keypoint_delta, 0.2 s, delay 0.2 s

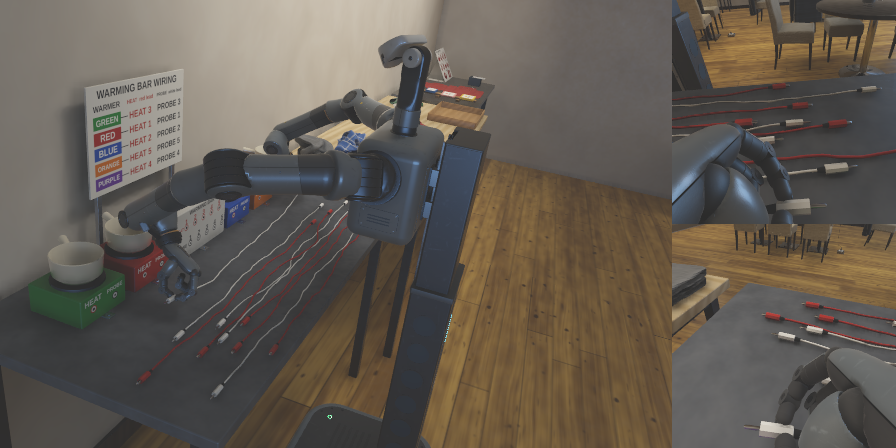R -25 783 2037, 5 86 51, 92 16 -36, 0, tips 17 34 108, 25 55 109, 6 44 66, -13 42 59. L -289 783 1176, -16 86 -49, -99 -12 11, 0, tips 16 -34 107, 25 -55 109, 6 -44 65, -13 -42 59. Base. Camera 827, 5 41 91, 99 -13 0

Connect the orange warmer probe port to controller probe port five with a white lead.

R500498500500500500500499500t501504499i500495498m500500500r500500500 L501498501501500499501500499t501495498i500504498m500500500r500499500 B500500500
